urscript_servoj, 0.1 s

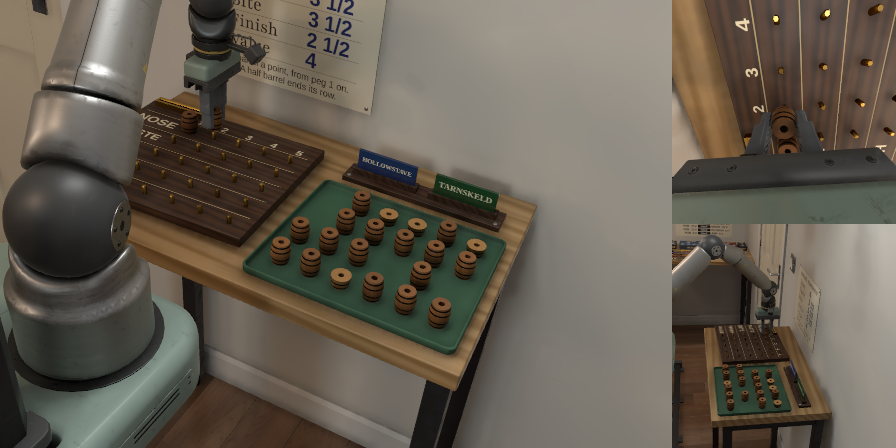R joints -19 42 2 91 -2 47 -71, 575 199 926, 0 0 -100, -100 -4 0, 28. Torso joints 557. Base. Camera -352 -443 1526, 75 31 -59, 44 -89 9
servoj([-0.3285, 0.7278, 0.0393, 1.5907, -0.0350, 0.8238, -1.2331])
rq_move(191)
set_torso([0.557])
set_base([0.000, 0.000, 0.0000])

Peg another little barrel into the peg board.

servoj([-0.3280, 0.7473, 0.0400, 1.5948, -0.0374, 0.7984, -1.2314])
rq_move(255)
